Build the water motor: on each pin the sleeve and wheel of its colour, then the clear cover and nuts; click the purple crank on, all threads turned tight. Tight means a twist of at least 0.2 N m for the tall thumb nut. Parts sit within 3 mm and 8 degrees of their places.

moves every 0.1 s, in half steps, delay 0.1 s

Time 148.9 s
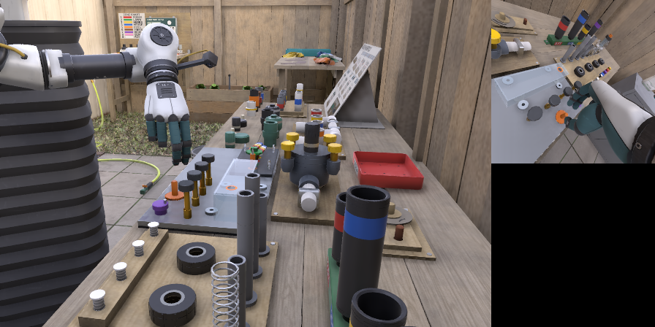C519 R469560426501600498526498403022t515528624i524565626m507566626r490540566l478539560e385513428

R490530495
hold
hold
hold
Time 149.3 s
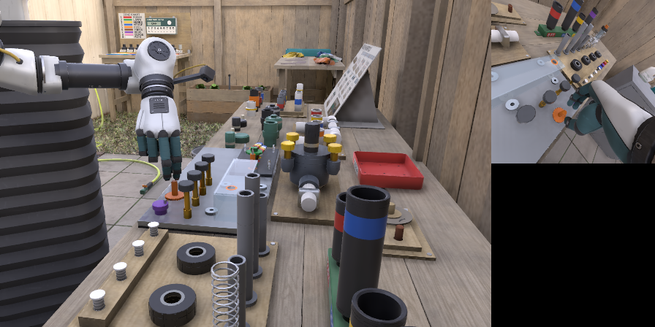C519 R466565424501600498521498402022t515528624i524565626m507566626r490540566l478539560e383514429

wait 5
R503498503
hold
hold
hold
R503504503
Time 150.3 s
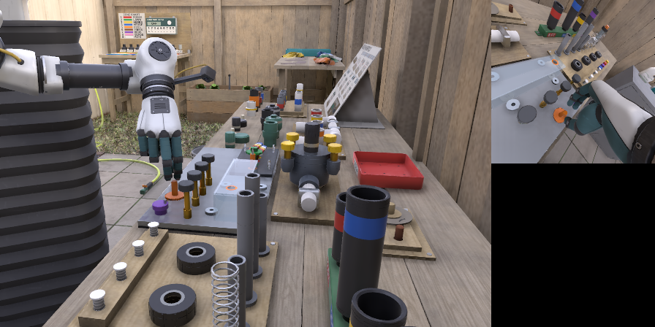C519 R467565425501600498521498402022t515528624i524565626m507566626r490540566l478539560e383514429

R508512504
R507522502
R503526501
R499522503
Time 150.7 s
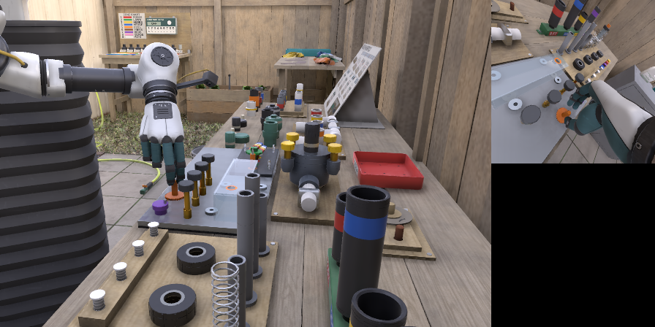C519 R468568425501600498521498402022t515528624i524565626m507566626r490540566l478539560e384515431

R499514503
R501506502
hold
hold
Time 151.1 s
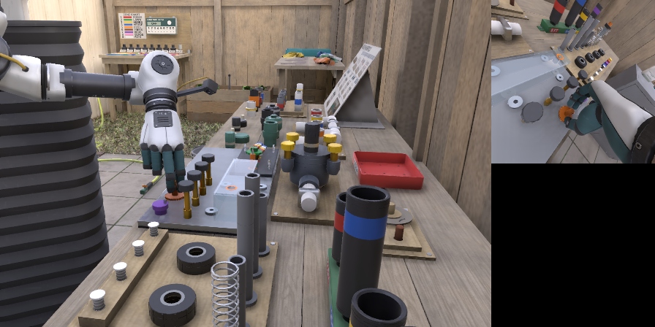C519 R468572425501600498521498402022t515528624i524565626m507566626r490540566l478539560e383516433

hold
Rt500504500i500495500m500494500
hold
Rt500504501i500494500m500494500
Rt500504501i500494500m500494500
Rt500505500i500494500m500494500
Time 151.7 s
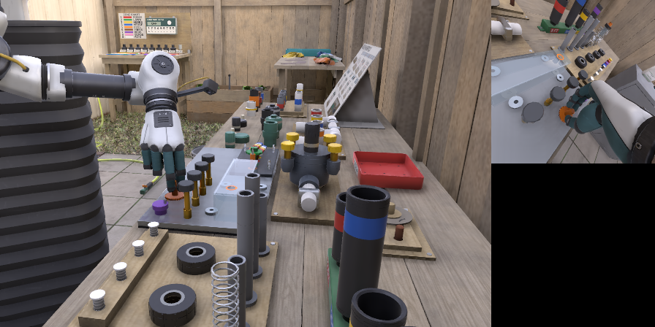C519 R468572425501600498521498402013t515532624i524560626m507560626r490540566l478539560e383516433

Rt500507499i500494499m500494499
Rt500503499i500496500m500498499
Rt500506498i499498499m499497498r500500498l501500499
Ri499499499r500500497l500500498
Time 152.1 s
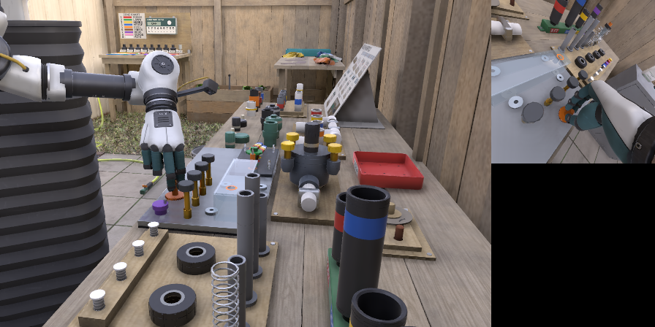C519 R468572425501600498521498402005t515535625i524554626m507556626r490540566l478539560e383516433

Rr500500497l500500497
Rr500500497
hold
Rr500501498l501501498
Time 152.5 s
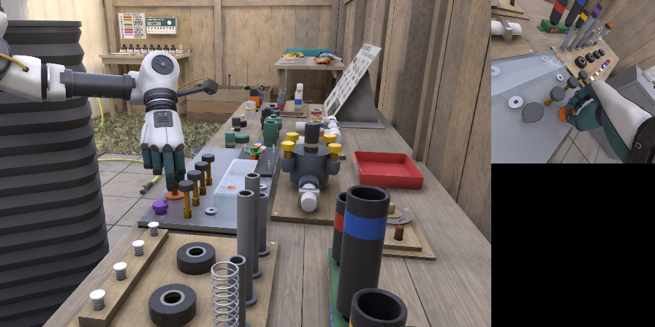C519 R468572425501600498521498402004t515536624i524555625m506556626r490540563l478539557e383516433

R499494503
R500472506
R505444513500498500500
R516420539500490500500
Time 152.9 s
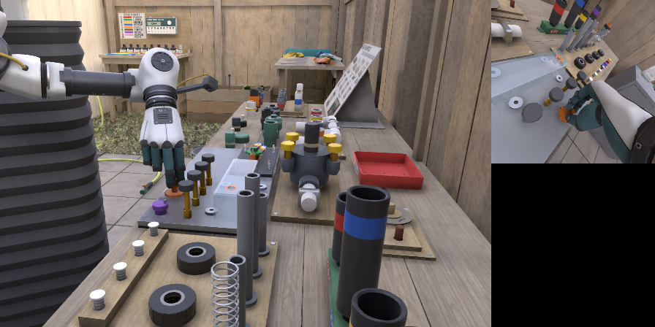C519 R468569425501600498521498402004t515536624i524555625m506556626r490541561l479540555e383516432

R527412565501482502500
R546424581501474502500
R565444581500470500500
R587470577500468500500
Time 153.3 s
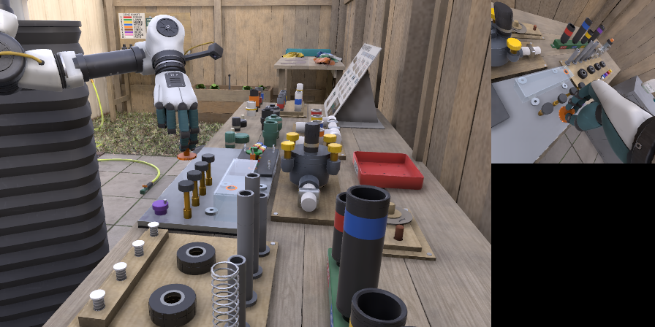C519 R474554437501600498534498406004t515536624i524555625m506556626r490541561l479541555e388517437

R605486573500466500500
R608496576500466500500
R599498575499468498500
R579504567499472498500
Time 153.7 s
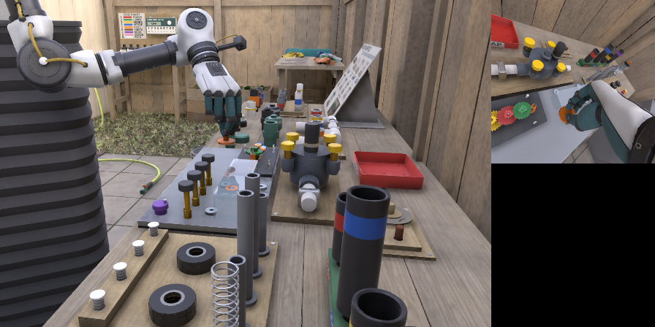C519 R494551451501600499554498416004t515536624i524555625m506556626r490541561l479540555e401520454

R562510554499478498500
R535520534499486498500t499504499
R517526517
R504518505
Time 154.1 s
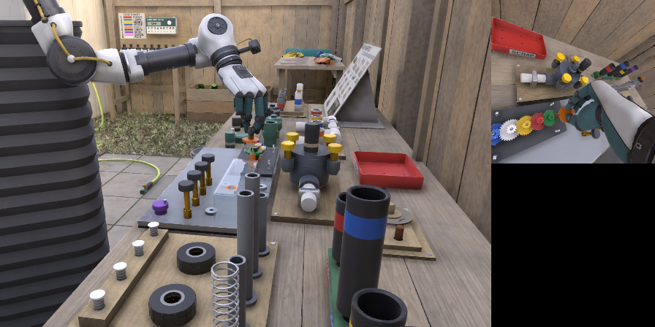C519 R505554460501600498565498424004t515536625i524554625m506556626r490541561l479540555e410519465

hold
R498498501
hold
hold
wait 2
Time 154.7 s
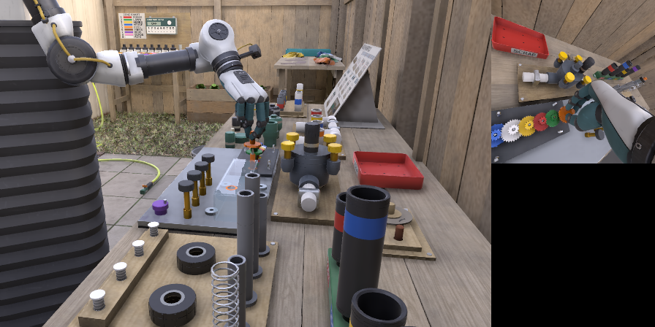C519 R506556461502600498565497424004t515535625i524554625m506556626r490541561l479540555e410519466

hold
hold
R496496499
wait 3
R500498500
R499502498
